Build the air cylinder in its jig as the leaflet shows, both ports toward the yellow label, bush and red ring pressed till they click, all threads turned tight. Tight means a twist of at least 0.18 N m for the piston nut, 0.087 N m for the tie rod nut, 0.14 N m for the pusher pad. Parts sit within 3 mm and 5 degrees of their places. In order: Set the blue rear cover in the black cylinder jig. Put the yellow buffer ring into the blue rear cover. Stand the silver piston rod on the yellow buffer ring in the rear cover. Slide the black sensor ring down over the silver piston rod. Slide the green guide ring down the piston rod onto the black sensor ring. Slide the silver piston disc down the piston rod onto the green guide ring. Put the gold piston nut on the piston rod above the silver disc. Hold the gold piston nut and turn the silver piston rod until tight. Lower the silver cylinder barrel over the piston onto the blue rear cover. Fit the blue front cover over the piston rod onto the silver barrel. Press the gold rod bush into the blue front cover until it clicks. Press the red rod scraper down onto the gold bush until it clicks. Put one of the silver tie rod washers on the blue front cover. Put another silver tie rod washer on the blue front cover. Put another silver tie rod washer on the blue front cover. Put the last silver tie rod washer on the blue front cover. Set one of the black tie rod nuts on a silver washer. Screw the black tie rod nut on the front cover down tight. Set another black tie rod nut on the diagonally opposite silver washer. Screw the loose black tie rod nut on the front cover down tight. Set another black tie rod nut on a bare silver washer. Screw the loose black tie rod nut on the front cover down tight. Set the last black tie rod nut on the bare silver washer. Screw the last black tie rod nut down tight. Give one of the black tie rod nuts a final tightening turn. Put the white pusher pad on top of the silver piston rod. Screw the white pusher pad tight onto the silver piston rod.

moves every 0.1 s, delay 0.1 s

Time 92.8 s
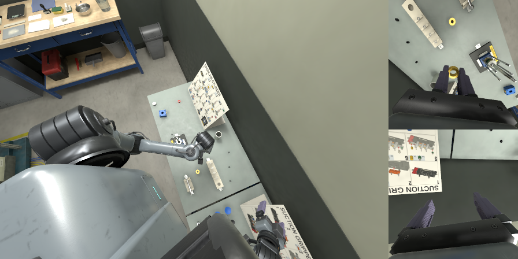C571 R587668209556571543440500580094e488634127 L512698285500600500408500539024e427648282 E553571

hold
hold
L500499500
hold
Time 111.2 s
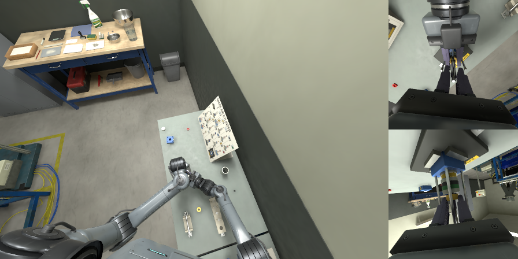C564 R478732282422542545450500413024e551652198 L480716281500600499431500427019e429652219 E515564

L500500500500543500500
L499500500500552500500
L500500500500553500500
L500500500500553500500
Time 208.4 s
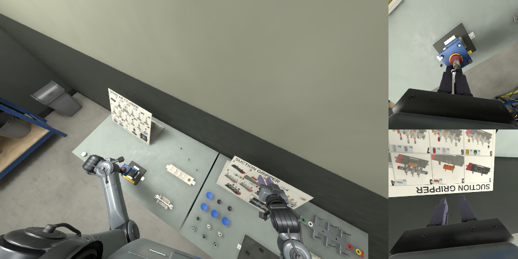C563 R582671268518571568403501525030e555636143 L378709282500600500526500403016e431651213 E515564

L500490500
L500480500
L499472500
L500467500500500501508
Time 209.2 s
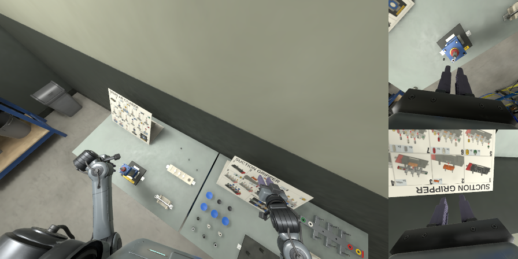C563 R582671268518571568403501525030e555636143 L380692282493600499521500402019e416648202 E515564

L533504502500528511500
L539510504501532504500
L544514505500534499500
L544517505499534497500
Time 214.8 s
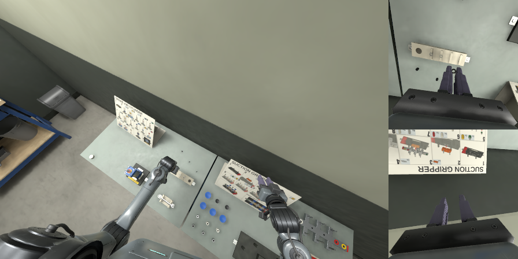C564 R586672267519571568403501526030e557637142 L462737287500600501412500547011e424652211 E515564

L455474503499487500500
L451476503499486500500
L450478504500485500500
L449480503500485500500
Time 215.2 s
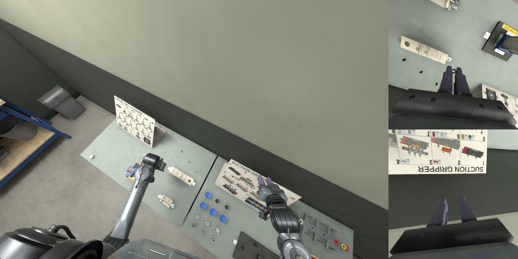C564 R586672267519571568403501526030e558637142 L442725289501600500404501528011e427650202 E515564

L448481504500485501500
L448482504500485501500
L447484504500485501500
L447486504500485500500
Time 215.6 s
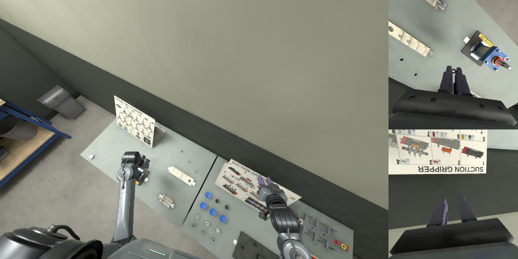C564 R586672267519571568403501526030e557637142 L418717290501600500400501506011e436650202 E515564

L446489504500484500500
L448493504499484501500
L453499505500487501500
L462506504500489500500
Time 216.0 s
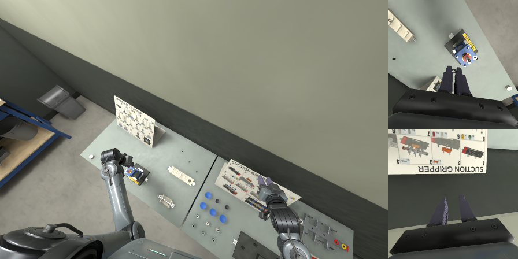C564 R586672267519571568403501526030e557637142 L395713292501600500402500482011e440652212 E515564

L478517502
L491525501500498501500
L499527500
L501523500
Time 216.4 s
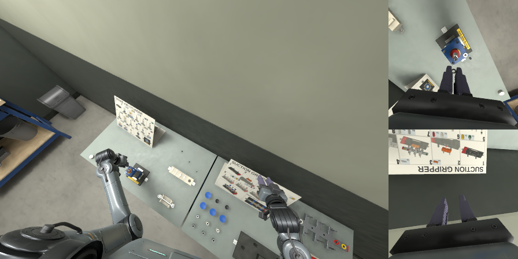C564 R586672267519571568403501526030e557637142 L387721292501600500403501474011e436653218 E515564

L500513500
hold
hold
hold
L501504500
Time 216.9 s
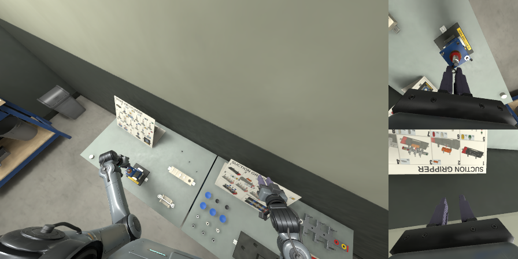C564 R586672267519571568403501526030e557637142 L387726292500600500403500474011e434653217 E515564

L501507500
L500507500
L500506501
L500506501
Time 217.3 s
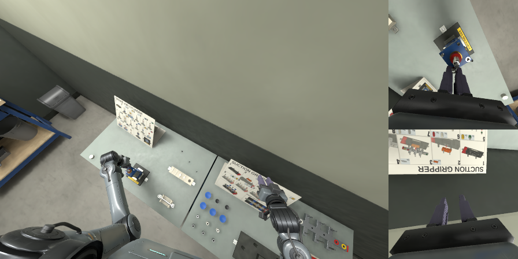C564 R586672267519571568403501526030e557637142 L387728292500600500403500474011e434653218 E515564

L500506500
L500504500
hold
hold
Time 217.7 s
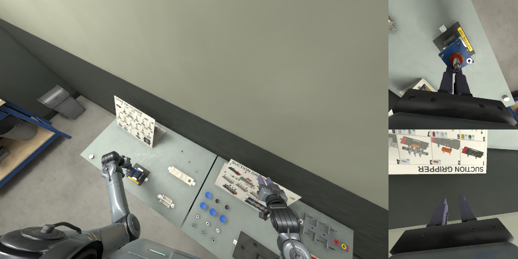C564 R586672267519571568403501526030e557637142 L387731292500600500403500474011e433653218 E515564

L500500500500500500505
hold
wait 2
L500498500
L500490500
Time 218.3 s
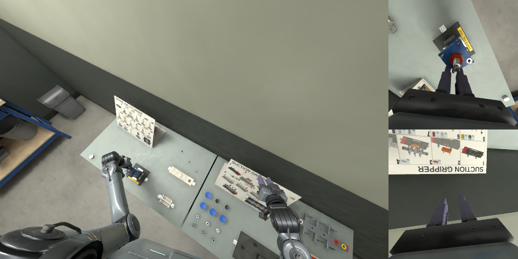C564 R586672267519571568403501526030e557637142 L387731292500600500403500474016e433653218 E515564

L500481500
L500473500
L501469500500500500508
L505473499500501500500
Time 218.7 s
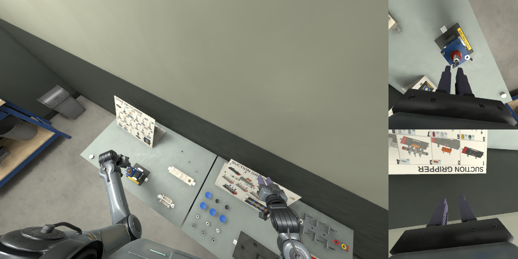C564 R586672267519571568403501526030e557637142 L387723292500600500403500474016e435653217 E515564

L513481498499503500500
L528491496499507500500
L542499495500511500500
L550504493500513500500
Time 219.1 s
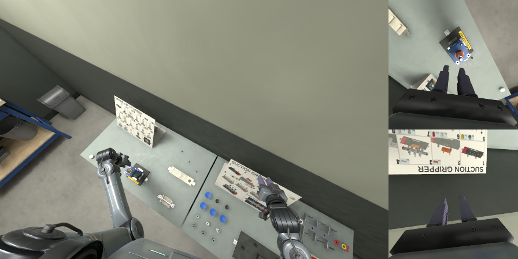C564 R586672267519571568403500526030e557637142 L394714292500600500402500480024e438652213 E515564

L551507493500514500500
L552509494500514499500
L553510494500514499500
L553510494500514500500
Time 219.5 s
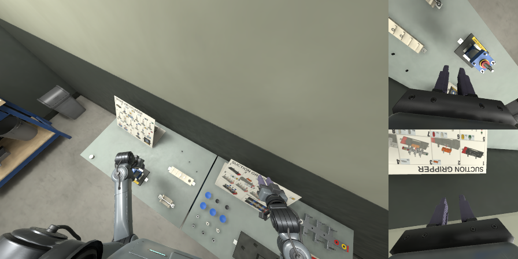C564 R586672267519571568403501526030e557637142 L416717288500600500400500500024e437650202 E515564

L552511493500514500500
L552513494500514499500
L552514494500514499500
L552514494500514499500
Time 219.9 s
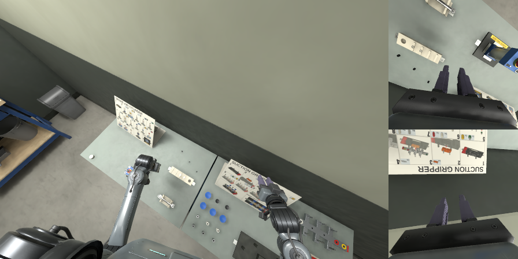C564 R586672267519571568403501526030e557637142 L440722285499600499402500522024e428649198 E515564

L551515494500514499500
L549517495501513499500
L545518495501512500500
L533517496500509500500
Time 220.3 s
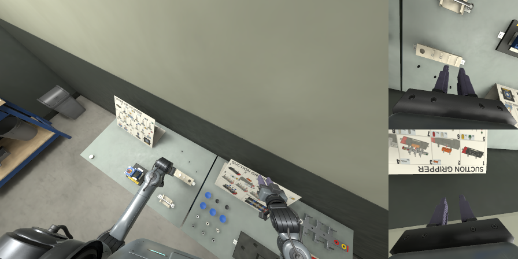C564 R586672267519571568403501526030e557637142 L462729282500600500409500542024e422650205 E515564

L521514498500506499500
L509508499
hold
L500500501500500500500
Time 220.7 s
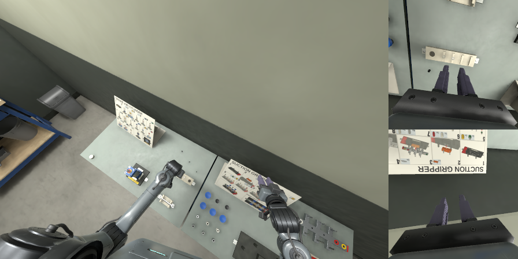C564 R586672267519571568403501526030e557637142 L473735281500600500414500551024e422651211 E515564

hold
hold
L499501500
R500504500e500505500 L499505500e500505500
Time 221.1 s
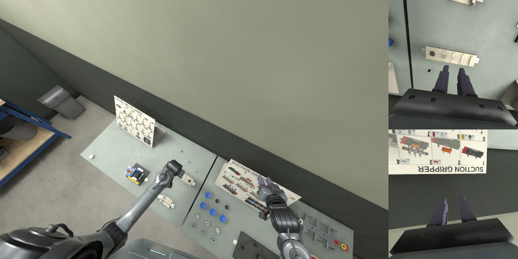C564 R586672267519571568403501526030e557637142 L473735281500600500414500551024e422652211 E515564

R500512500e500512500 L500512500e500512500
R500520500e499518500 L500519500e500518501
R500525500e498520500 L500524500e501520501
R500524500e499520500 L500524500e501521501
